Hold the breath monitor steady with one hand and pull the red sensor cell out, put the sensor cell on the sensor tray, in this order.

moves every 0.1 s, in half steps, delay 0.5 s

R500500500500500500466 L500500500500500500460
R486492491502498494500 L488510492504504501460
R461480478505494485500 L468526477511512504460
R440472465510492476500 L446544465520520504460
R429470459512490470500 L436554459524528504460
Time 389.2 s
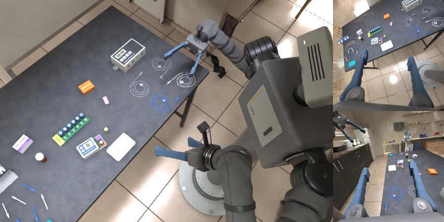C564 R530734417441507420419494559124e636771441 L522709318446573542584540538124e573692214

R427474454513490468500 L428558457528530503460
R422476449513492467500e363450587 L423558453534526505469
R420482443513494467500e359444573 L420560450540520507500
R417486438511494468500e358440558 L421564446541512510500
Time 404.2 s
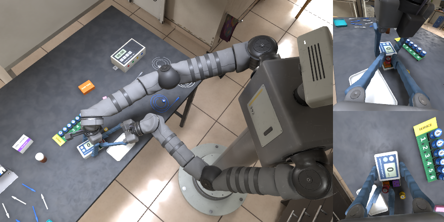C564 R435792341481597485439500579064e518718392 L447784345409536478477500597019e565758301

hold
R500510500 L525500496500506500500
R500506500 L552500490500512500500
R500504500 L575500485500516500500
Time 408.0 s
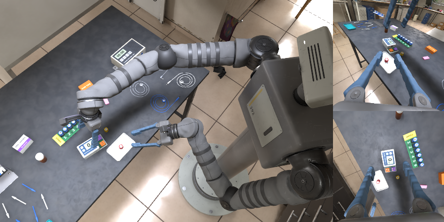C564 R438761343481597485439500579090e514704406 L484768343407536491491500600038e588775284

hold
hold
hold
hold
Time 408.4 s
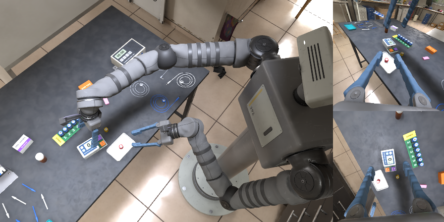C564 R438761343481597485439500579090e514704406 L484768343407536491490500600038e588775284

hold
hold
hold
hold
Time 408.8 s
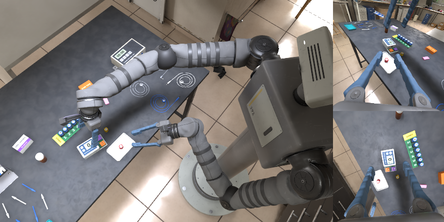C564 R438761343481597485439500579090e514704406 L484768343407536491490500600038e588775284

done
